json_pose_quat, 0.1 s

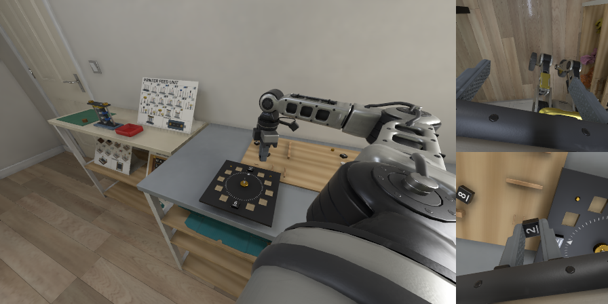R 310 -510 83, 1 -1 -100, -70 72 -2, 21. L 360 280 317, 0 0 -100, 0 -100 0, 110. Base. Head -49 34. Camera 98 -66 425, 54 -62 -57, -75 -66 0
{"right": {"position": [0.310, -0.510, 0.083], "rotation": [0.002, -0.377, 0.926, -0.007], "gripper": 0.021}, "left": {"position": [0.360, 0.280, 0.317], "rotation": [0.000, -1.000, -0.001, 0.001], "gripper": 0.110}, "base": [0.000, 0.000, 0.000], "head": [-0.851, 0.601]}

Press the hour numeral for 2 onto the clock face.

{"right": {"position": [0.270, -0.469, 0.087], "rotation": [0.000, -0.261, 0.965, -0.003], "gripper": 0.000}, "left": {"position": [0.360, 0.279, 0.317], "rotation": [0.000, -1.000, -0.001, 0.000]}}
